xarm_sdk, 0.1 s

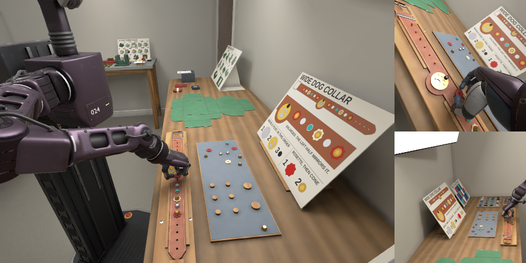R 430 -93 913, 0 0 -100, 73 68 0, 9, tips 15 24 90, 15 53 91, 5 37 57, -8 35 51, -18 33 46. Camera 642 -545 1339, -26 84 -48, 96 28 -4
arm.set_servo_cartesian([429.9, -92.9, 913.4, 179.8, 0.1, 133.2])
arm.set_gripper_position(93)
arm.move_thumb(14.7, 23.9, 90.4)
arm.move_index(15.3, 53.5, 91.5)
arm.move_middle(5.5, 37.1, 57.1)
arm.move_ring(-8.4, 34.7, 51.5)
arm.move_little(-18.3, 33.2, 46.2)

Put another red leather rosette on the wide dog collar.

arm.set_servo_cartesian([427.8, -93.4, 911.0, 180.1, -0.1, 133.4])
arm.set_gripper_position(55)
arm.move_thumb(15.0, 25.8, 89.7)
arm.move_index(15.6, 51.0, 90.5)
arm.move_middle(5.5, 37.2, 57.1)
arm.move_ring(-8.4, 34.6, 51.6)
arm.move_little(-18.2, 33.2, 46.1)
